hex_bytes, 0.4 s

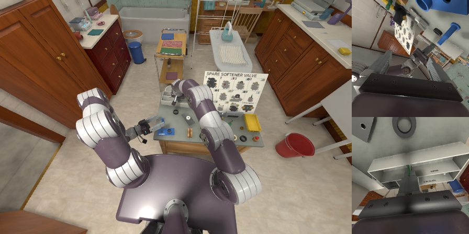R 24 705 616, 6 93 36, -99 0 16, 3. L -105 642 376, 85 7 52, -49 43 75, 94. Base. Camera 772, 0 85 53, 100 0 0

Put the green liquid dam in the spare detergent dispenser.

80980181A800800800FFF800800800800800800000800800800
